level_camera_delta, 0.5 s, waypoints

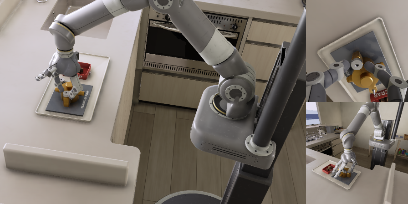R -219 1061 1232, 0 100 0, -81 0 59, 32, tips 0 -29 176, 30 123 158, 0 26 178, -30 121 160. Camera 1150, 7 66 75, 99 -11 0

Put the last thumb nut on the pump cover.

R499484501500500500502t500499500i500502499m500500500r500503497
